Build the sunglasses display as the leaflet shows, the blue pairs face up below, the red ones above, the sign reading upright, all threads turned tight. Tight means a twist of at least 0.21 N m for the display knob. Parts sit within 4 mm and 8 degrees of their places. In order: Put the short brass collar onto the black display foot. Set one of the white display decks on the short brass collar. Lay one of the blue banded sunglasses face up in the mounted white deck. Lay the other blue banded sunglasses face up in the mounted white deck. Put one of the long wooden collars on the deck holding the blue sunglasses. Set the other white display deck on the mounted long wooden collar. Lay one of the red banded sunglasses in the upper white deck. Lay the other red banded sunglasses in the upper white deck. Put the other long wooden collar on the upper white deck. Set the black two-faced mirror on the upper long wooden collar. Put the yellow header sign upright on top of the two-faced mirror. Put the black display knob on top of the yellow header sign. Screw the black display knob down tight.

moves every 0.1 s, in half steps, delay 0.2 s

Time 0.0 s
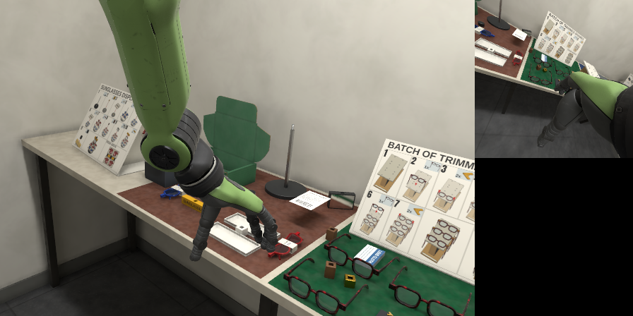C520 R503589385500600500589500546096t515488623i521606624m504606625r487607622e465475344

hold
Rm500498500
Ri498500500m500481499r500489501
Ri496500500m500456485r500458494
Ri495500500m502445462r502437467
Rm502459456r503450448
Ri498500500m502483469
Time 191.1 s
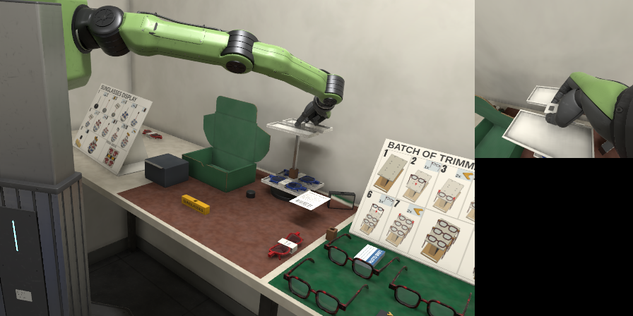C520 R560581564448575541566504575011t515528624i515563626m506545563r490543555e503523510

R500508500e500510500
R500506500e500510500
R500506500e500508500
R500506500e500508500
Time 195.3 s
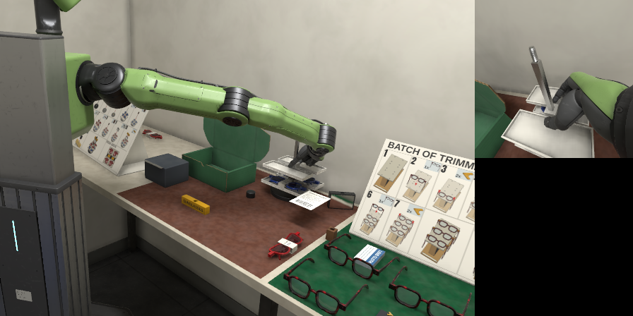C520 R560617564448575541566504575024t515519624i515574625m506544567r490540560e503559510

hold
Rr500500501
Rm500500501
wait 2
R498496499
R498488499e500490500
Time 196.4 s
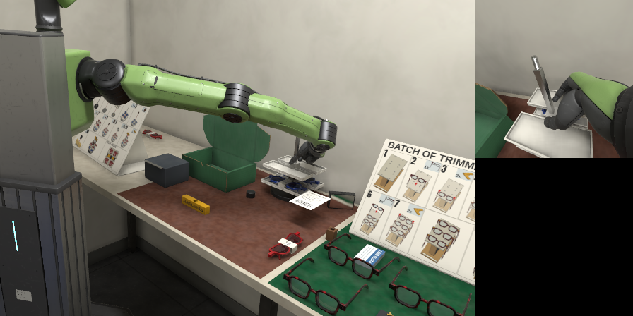C520 R560613564448575541566504575024t515520624i515574625m506544574r490540566e503556510

R498448499e501456503
R498444499e501452503
R497448501e501454503
R497454501e500456500
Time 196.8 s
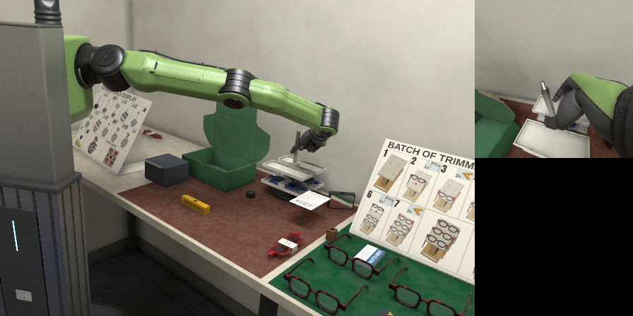C520 R560601564448575541565504576024t515520624i515574625m506544574r490540566e503544510

R497454501e500456500
R497454501e500458500
R497454501e500458500
R498456499e500458500
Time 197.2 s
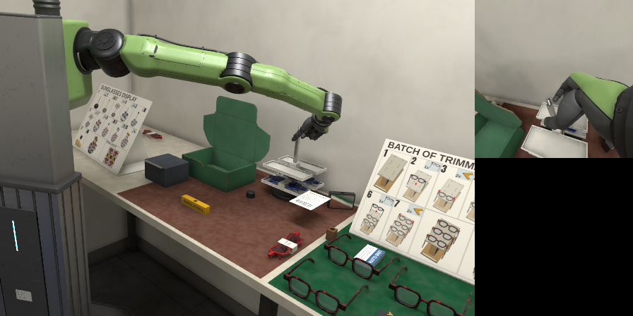C520 R560592564448575541565504576024t515520624i515574625m506544574r490540566e503537511

R498456499e500458500
R498456499e500458500
R497454501e500458500
R497456501e500458500
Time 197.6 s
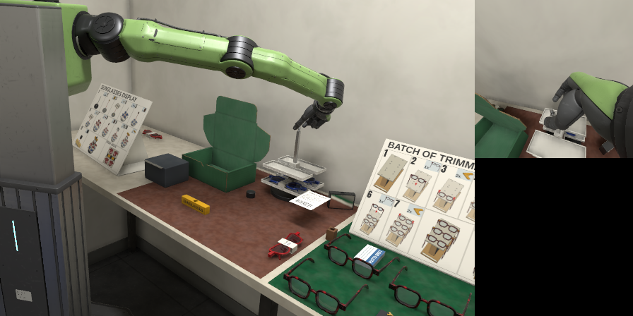C520 R560582564448575541565504576024t515520624i515574625m506544574r490540566e503527510

R497452501e500456500
R497454498e500458500
R498454499e500456500
R497454501e500456500
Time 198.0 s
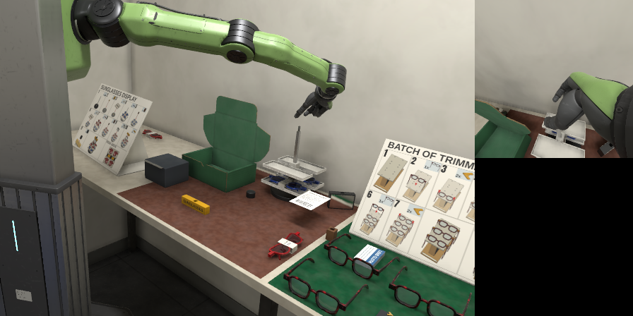C520 R560572564448575541565504576024t515520624i515574625m506544574r490540566e503517511

R497456501e500458500
R497456501e500458500
R498454499e500458500
R498454499e500458500
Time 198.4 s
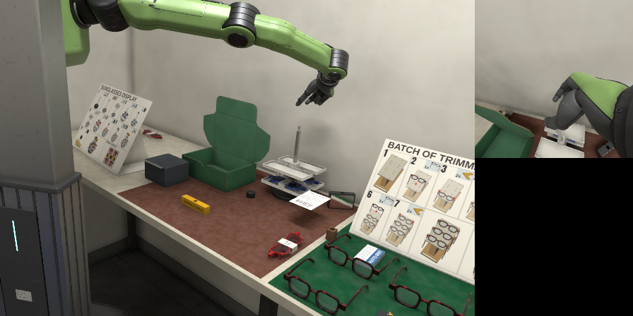C520 R560561564448575541565504576024t515520624i515574625m506544574r490540566e503504510

R497458501e500458500
R497468501e499462497
R498476499e499472497
R498484499e499486502
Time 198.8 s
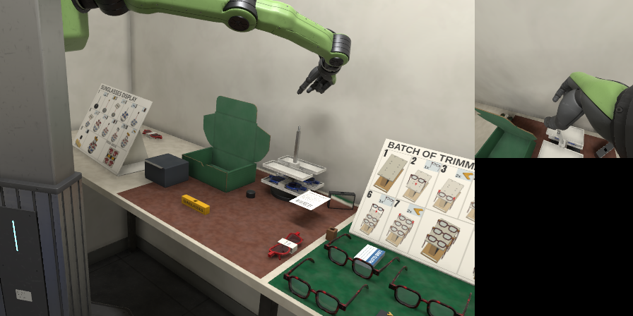C520 R560553564448575541565504576024t515520624i515574625m506544574r490540566e503497510

hold
hold
hold
hold
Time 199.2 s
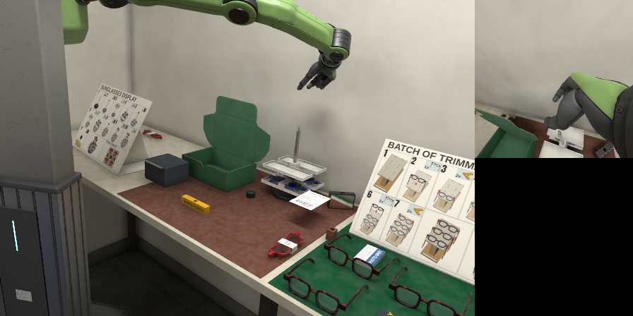C520 R560550564448575541565504576024t515520624i515574625m506544574r490540566e503493510

R500520512497506498500
R501546526491512495500
R502560538489516491500
R503562543488520489500
R502560542488522484500
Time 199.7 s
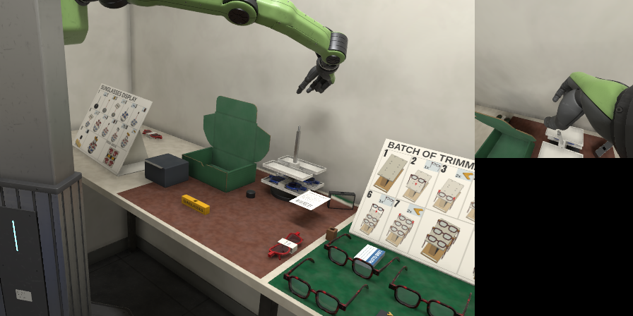C520 R560555567451577541569505572024t515520624i515574625m506544574r490540566e503493510

R499556538489522482500
R497550535490522481500
R493546528488522480500
R490540522488522480500
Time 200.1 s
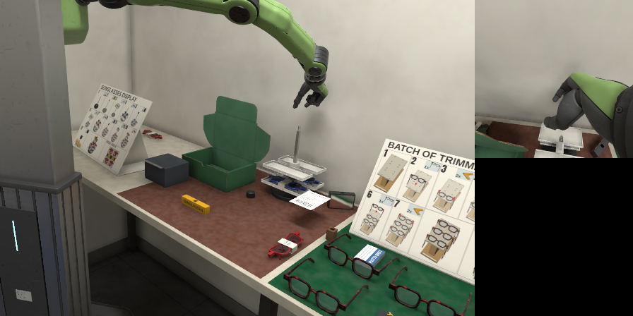C520 R560569576466585540580503560024t515520624i515574625m506544574r490540566e503492510

R487534518491522479500
R483530514492520477500
R480526507492520477500
R478520499491522479500
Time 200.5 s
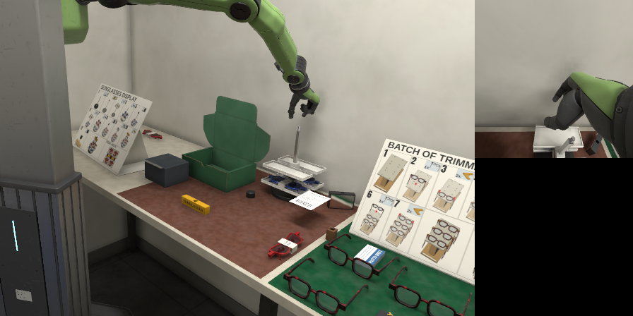C520 R559579581486592537588495547024t515520624i515574625m506544574r490540566e504491511

R474514492491522479500
R472506489492522477500
R471500482492522477500
R468496475492522477500
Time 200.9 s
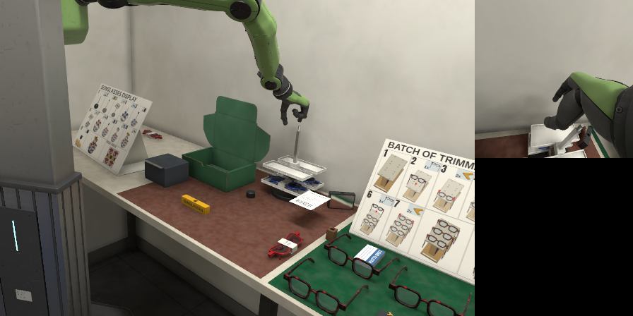C520 R554584580509594532593480531024t515520624i515574625m506544574r490540566e504490512

R465490469495522476500e496520475
R464484462493522475500e496514482
R464480454493524475500
R463474452493524475500
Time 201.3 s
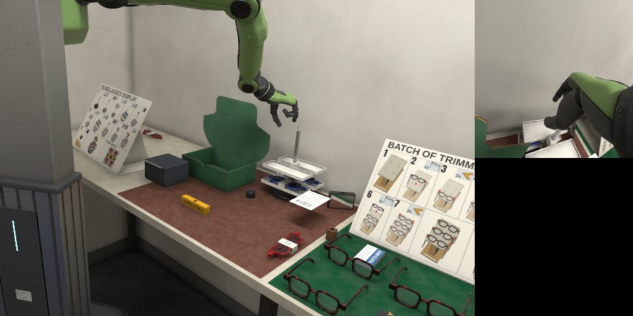C520 R548583576528593525593467518024t515520624i515574625m506544574r490540566e504492511

R462470444493524475500
R463466436494526474500
R464462425495528472500
R468464413495530472500
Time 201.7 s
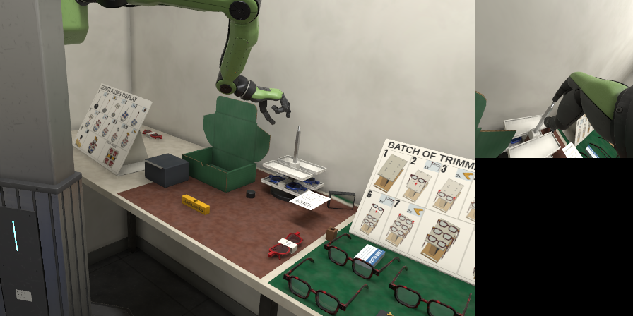C520 R541577564548587513587451504024t515520624i515574625m506544574r490540566e504491511

R476468408496532475500
R489480413498528478500
R501492429500522484500
R504498461
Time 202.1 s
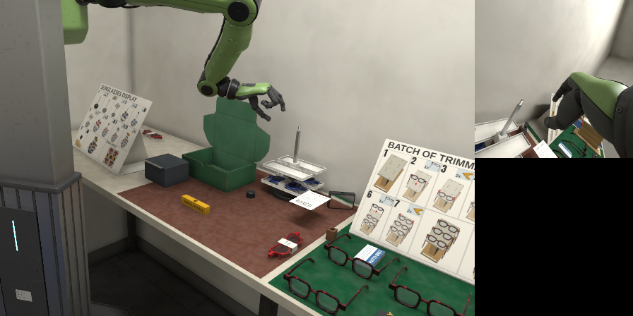C520 R535569546566575498575435488024t515520624i515574625m506544574r490540566e503493508

R502500488499504497500
hold
hold
B500500501
